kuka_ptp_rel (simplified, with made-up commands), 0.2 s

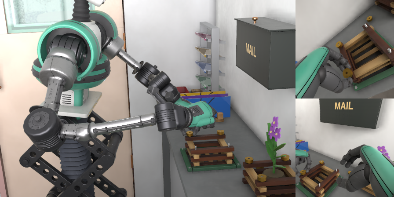R joints -6 54 18 104 118 -59 -30, 454 -297 212, 7 70 -71, 84 34 43, 32, tips 15 23 125, 24 71 126, 6 70 125, -10 40 66, -22 39 59. L joints 53 10 -75 103 10 -102 84, 432 -68 90, 0 0 -100, -98 -18 0, 21, tips 15 -26 124, 24 -61 126, 6 -63 125, -10 -40 66, -21 -39 60. Torso joints 249. Base. Camera 402 -1432 641, -8 95 -29, 100 8 -4

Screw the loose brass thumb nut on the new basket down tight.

R: PTP_REL {A1 0.02, A2 0.02, A3 -0.06, A4 0.07, A5 -0.06, A6 0.07, A7 0.07}
R: GRIP(32.6)
L: PTP_REL {A1 1.90, A2 5.57, A3 -1.14, A4 3.96, A5 4.93, A6 9.52, A7 -9.10}
L: GRIP(3.5)
L: SET_thumb({thumb_x 1.0, thumb_y -9.1, thumb_z -3.0})
L: SET_index({index_x -0.7, index_y 3.7, index_z -2.4})
L: SET_middle({middle_x 0.0, middle_y 3.6, middle_z -2.7})
L: SET_ring({ring_x 0.0, ring_y 0.1, ring_z -3.0})
L: SET_little({little_x 0.7, little_y 0.0, little_z -3.1})
